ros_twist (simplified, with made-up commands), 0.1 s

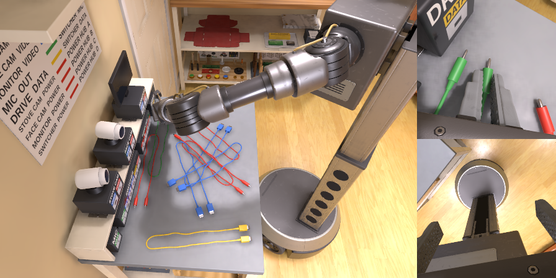R 293 -120 512, 0 0 -100, 0 -100 0, 110. L 632 341 17, 51 -41 -76, -62 -78 0, 11. Base. Camera -53 916 924, 39 -50 -78, -80 -60 -1

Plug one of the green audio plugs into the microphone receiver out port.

right_twist: {linear: {x: 0.000, y: 0.000, z: 0.000}, angular: {x: 0.00, y: 0.00, z: 0.00}}
right_gripper: {position: 0.110}
left_twist: {linear: {x: -0.094, y: 0.060, z: 0.081}, angular: {x: 0.00, y: 0.01, z: 0.13}}
left_gripper: {position: 0.000}
cmd_vel: {linear: {x: 0.000, y: 0.000}, angular: {z: 0.00}}
